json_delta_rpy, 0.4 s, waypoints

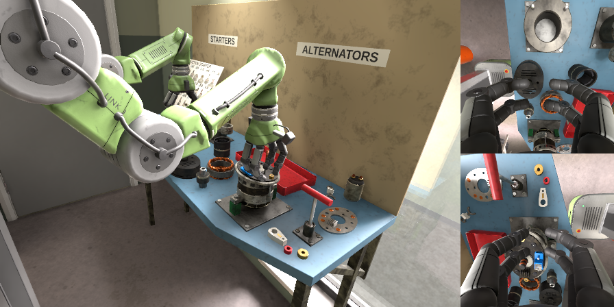R 494 -118 170, 12 -1 -99, -99 0 -12, 25, tips 19 -20 146, 18 21 147, -18 21 146, -18 -20 146. L 486 336 194, 0 -1 -100, 100 0 0, 28, tips 18 24 130, 18 -19 131, -18 -20 130, -18 20 130. Base. Camera 68 -541 500, 54 72 -43, 81 -58 4

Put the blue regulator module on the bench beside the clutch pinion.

{"right": {"position": {"x": 0.8, "y": 52.5, "z": -1.9}, "rotation": {"roll": 0.5, "pitch": -4.8, "yaw": 0.0}, "thumb": {"thumb_x": 0.0, "thumb_y": 0.7, "thumb_z": -0.1}, "index": {"index_x": 0.0, "index_y": -0.2, "index_z": 0.0}, "middle": {"middle_x": 0.0, "middle_y": 0.1, "middle_z": -0.1}, "ring": {"ring_x": 0.0, "ring_y": 0.7, "ring_z": 0.0}}, "left": {"position": {"x": 0.0, "y": 0.9, "z": -0.3}, "rotation": {"roll": 0.5, "pitch": 0.3, "yaw": -0.1}, "grip": 0.16, "thumb": {"thumb_x": 0.0, "thumb_y": -5.4, "thumb_z": -1.4}, "index": {"index_x": 0.0, "index_y": 6.0, "index_z": -2.5}, "middle": {"middle_x": 0.0, "middle_y": 6.4, "middle_z": -2.6}, "ring": {"ring_x": 0.0, "ring_y": -6.4, "ring_z": -2.5}}, "base": {"forward": 0.5, "left": 0.1, "turn_left": 0.0}}
